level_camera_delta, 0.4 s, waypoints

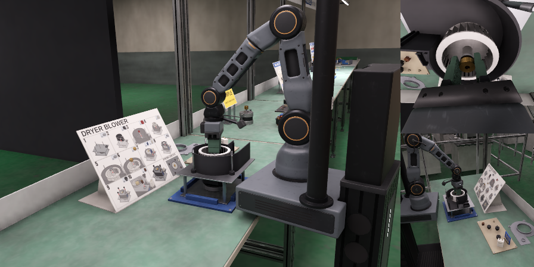R 40 384 1203, 0 100 0, -20 0 -98, 29. Base. Camera 550, -1 26 96, 100 3 0

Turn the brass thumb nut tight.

R500499500500500500511 B500500500
